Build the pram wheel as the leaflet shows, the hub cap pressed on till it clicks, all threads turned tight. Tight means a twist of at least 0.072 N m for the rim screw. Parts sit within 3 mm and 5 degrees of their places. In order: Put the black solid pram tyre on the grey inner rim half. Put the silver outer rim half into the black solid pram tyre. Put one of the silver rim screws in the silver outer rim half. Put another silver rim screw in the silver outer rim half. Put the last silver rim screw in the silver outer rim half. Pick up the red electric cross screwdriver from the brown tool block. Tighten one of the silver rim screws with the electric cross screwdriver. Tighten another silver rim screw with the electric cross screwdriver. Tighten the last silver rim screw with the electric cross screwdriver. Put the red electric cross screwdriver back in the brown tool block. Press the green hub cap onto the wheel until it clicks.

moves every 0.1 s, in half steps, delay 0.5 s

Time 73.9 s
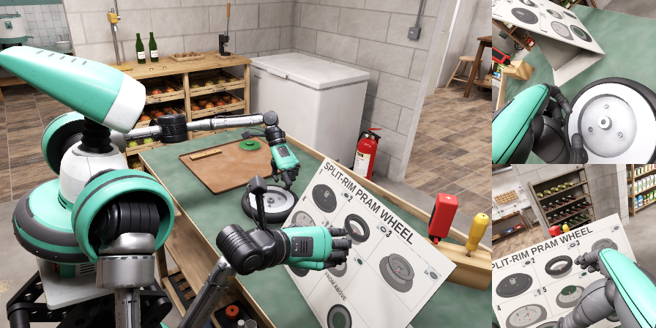C529 R533621387523556580597491478096t515488623i521606624m504606625r487607622l472604602e449663334 L527658496500600500457500590025t516481607i516425608m506457574r490460566l478461559e438619521

L476478526494464492500
L476478526494464492500
L474478528494464492500
L474478528494462492500e439488537
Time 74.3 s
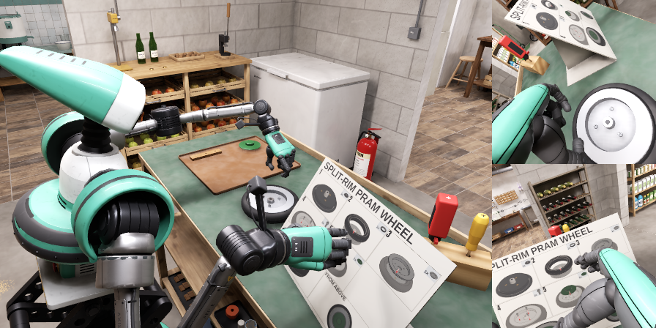C529 R533621387523556580597492478096t515488623i521606624m504606625r487607622l472604602e449663334 L524650500504600498440504580028t516483607i516423608m506457574r490460566l478461559e429617532

L474480528494462492500
L474480526494464492500
L474480526492464492500
L474480526492464492500
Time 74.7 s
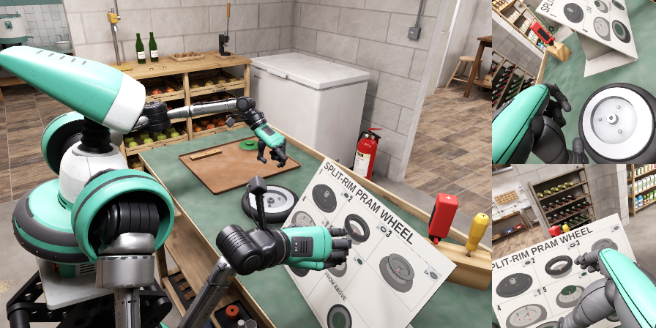C529 R533621387523556580597492478096t515488623i521606624m504606625r487607622l472604602e449663334 L519646505511599496422511561028t516483607i516423608m506457574r490460566l478461559e417617541

L474482526494464492500
L474484526496464492500
L476486526494464490500
L476486526494464488500
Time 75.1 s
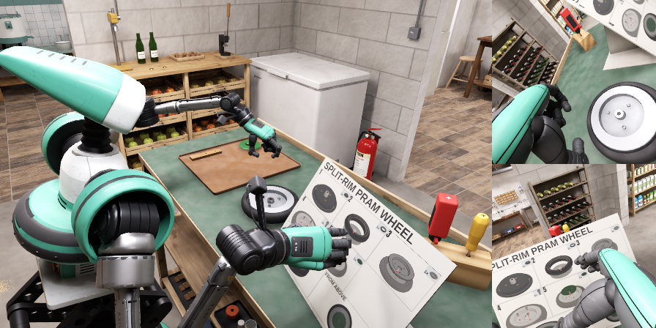C529 R533621387523556580597492478096t515488623i521606624m504606625r487607622l472604602e449663334 L514642511518598495409519538028t516483607i516423608m506457574r490460566l478461559e406615547

L476486524494464488500e460494509
L476488524496464486500e462494507
L476488524496464486500
L476488522496466486500
